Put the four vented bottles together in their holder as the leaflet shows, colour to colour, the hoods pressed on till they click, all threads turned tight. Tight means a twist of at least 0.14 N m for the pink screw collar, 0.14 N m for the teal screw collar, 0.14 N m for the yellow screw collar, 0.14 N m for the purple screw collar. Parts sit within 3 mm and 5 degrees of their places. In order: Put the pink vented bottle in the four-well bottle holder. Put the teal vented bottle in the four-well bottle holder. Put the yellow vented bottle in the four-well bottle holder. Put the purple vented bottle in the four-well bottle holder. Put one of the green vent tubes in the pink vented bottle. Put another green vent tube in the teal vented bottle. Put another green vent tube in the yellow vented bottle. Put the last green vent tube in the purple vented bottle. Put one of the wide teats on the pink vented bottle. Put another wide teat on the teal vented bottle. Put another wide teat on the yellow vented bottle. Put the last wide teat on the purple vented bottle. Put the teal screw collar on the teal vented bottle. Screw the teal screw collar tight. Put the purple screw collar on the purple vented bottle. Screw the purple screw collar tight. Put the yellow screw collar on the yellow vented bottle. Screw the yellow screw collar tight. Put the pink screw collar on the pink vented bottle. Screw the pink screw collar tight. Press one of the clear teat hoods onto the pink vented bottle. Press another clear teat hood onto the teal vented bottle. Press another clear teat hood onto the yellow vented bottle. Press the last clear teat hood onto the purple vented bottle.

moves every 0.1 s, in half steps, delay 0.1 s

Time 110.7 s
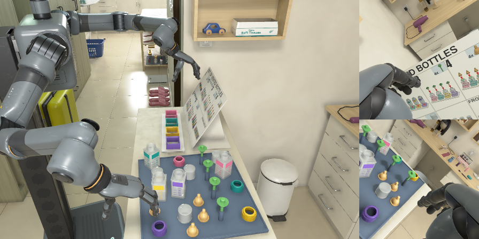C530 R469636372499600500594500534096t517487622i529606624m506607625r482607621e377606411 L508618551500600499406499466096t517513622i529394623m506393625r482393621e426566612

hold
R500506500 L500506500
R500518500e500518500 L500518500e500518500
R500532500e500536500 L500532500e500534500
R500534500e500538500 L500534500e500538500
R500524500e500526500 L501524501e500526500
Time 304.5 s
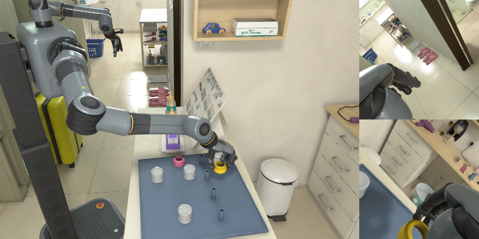C530 R539666456500600498594501535042t516516624i526574624m506576624r487542557e437590416 L402626677501600500494500400096t517513622i529394623m506393625r482393621e315554636

R455472583501440501500
R456470581501440501500
R456470581501440501500t503519497r500501500
R456468584501440501500
R457470583501442501500
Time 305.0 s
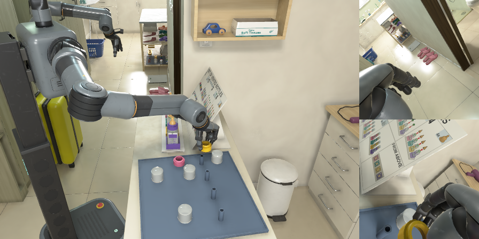C530 R526658479500600499559501581042t517516624i526574624m506575624r487542557e440581416 L402626677501600500494500400096t517513622i529394623m506393625r482393621e315554636

R457470583501440501500
R456470584501440501500
R456468584501438501500
R457468583500440500500
R457468586500440500500
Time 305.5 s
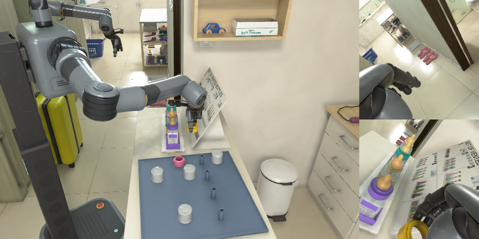C530 R513650501500600499506501600042t518516624i526574624m506575624r486543557e448584421 L402626677501600500494500400096t517513622i529394623m506393625r482393621e315554636

R456470584501440501500
R456472584501440501500
R456476584501440501500
R456480587500442500500
R459490581500446500500
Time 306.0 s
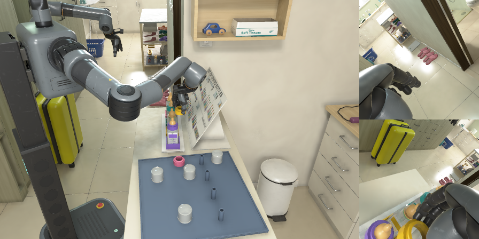C530 R501643524500600499450501587042t518516624i526574624m506575624r486543557e462592436 L402626677501600500494500400096t517513622i529394623m506393625r482393621e315554636

R462504573501450501500
R469516555501458501500
R484524529500470500500
R493522510500484500500
R497512500 L500498497
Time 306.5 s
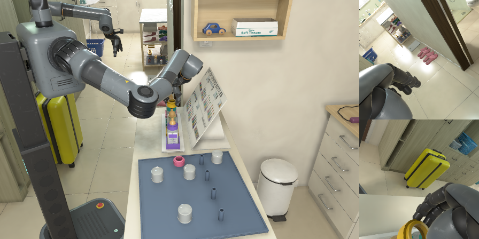C530 R492645541500600499418500558042t518516624i526574624m506575624r486543557e471600454 L402626678501600499495500400096t517513622i529394623m506393625r482393621e315554636

hold
R500500500500500500500
hold
hold
hold
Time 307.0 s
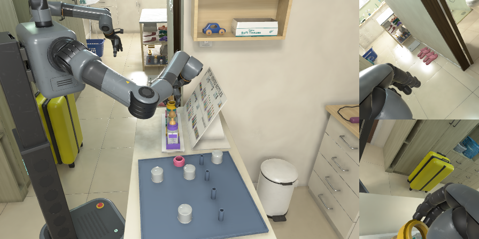C530 R491646541499600499417500556042t518516624i526574624m506575624r486543557e471601455 L402626677501600500494500400096t517513622i529394623m506393625r482393621e315554636

R500508500
R500518500499500499500
R500528500
R500534500
R500534500
